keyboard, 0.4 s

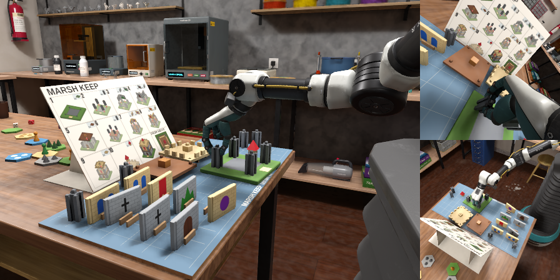R 21 282 893, 0 100 1, -85 0 52, 17, tips 15 30 124, 24 62 125, 5 62 124, -10 43 56, -22 42 51. Base. Camera 357, 0 27 96, 100 0 0

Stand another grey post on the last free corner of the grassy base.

> d2 f6 s1 x15
